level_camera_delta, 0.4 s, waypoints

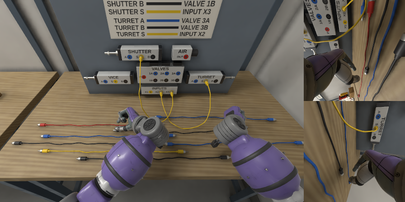R 381 473 344, 83 56 5, -5 -1 100, 9, tips 15 30 125, 15 64 125, 6 43 74, -10 40 66. L -140 474 339, -83 55 4, -4 1 -100, 9, tips 15 -30 124, 15 -64 126, 6 -44 74, -10 -40 66. Base. Head 0 45. Camera 527, 0 70 71, 100 0 0

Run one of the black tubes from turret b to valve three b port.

R499517499500500500499t500500500i500500500m500500500r500500500 L499516500500501499499t500500499i500500500m500500500r500500499 B500500500
